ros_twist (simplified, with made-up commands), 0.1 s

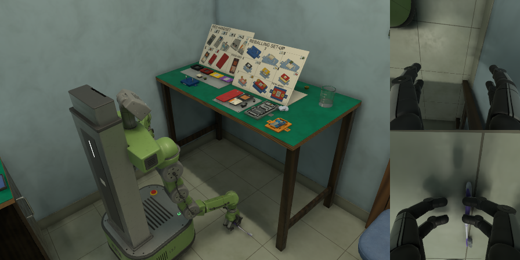R 437 -287 14, 0 -4 -100, 100 -5 0, 24, tips 18 -20 131, 18 20 131, -18 20 131, -18 -20 130. L 352 428 357, 0 0 -100, 1 100 0, 126, tips 18 74 147, 18 -74 147, -18 -74 147, -18 74 147. Base. Camera -503 -1120 1585, 54 65 -54, 73 -68 -8

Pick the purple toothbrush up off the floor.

right_twist: {linear: {x: 0.018, y: -0.004, z: -0.019}, angular: {x: 0.00, y: 0.00, z: 0.00}}
right_gripper: {position: 0.024}
right_thumb: {thumb_x: 0.000, thumb_y: 0.000, thumb_z: 0.000}
right_index: {index_x: 0.000, index_y: 0.000, index_z: 0.000}
right_middle: {middle_x: 0.000, middle_y: 0.000, middle_z: 0.000}
right_ring: {ring_x: 0.000, ring_y: 0.000, ring_z: 0.000}
left_twist: {linear: {x: 0.000, y: 0.000, z: 0.000}, angular: {x: 0.00, y: 0.00, z: 0.00}}
left_gripper: {position: 0.126}
left_thumb: {thumb_x: 0.000, thumb_y: 0.000, thumb_z: 0.000}
left_index: {index_x: 0.000, index_y: 0.000, index_z: 0.000}
left_middle: {middle_x: 0.000, middle_y: 0.000, middle_z: 0.000}
left_ring: {ring_x: 0.000, ring_y: 0.000, ring_z: 0.000}
cmd_vel: {linear: {x: 0.000, y: 0.000}, angular: {z: 0.00}}
